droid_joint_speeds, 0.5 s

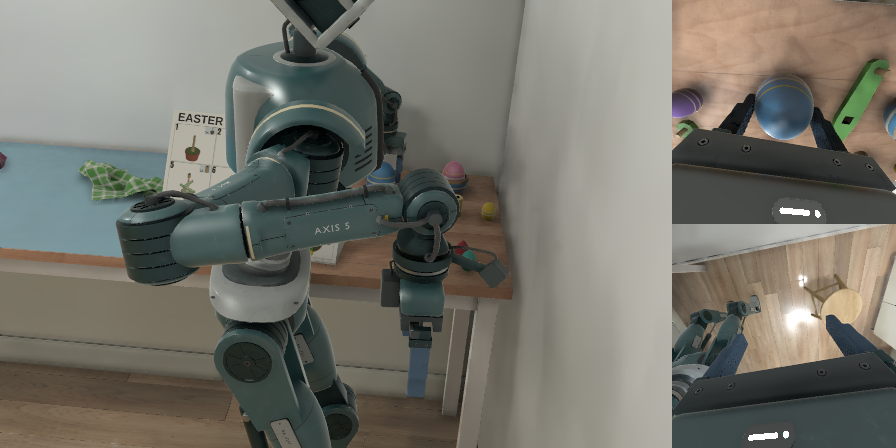R joints 83 123 -69 129 102 -99 8, 197 -481 1108, 0 -1 -100, 0 -100 1, 110. L joints 76 100 -120 77 -74 47 -134, 200 666 830, 1 0 -100, 97 -24 1, 74. Torso joints 462. Base. Camera 106 -1283 1708, -1 88 -47, 100 3 3

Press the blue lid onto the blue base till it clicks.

[0.00, 0.00, 0.00, 0.00, 0.00, 0.00, 0.00, 0.00, 0.14, 0.21, 0.25, 0.17, -0.25, 0.35, 0.09, 0.38, 0.001, 0.000, 0.000, 0.000]
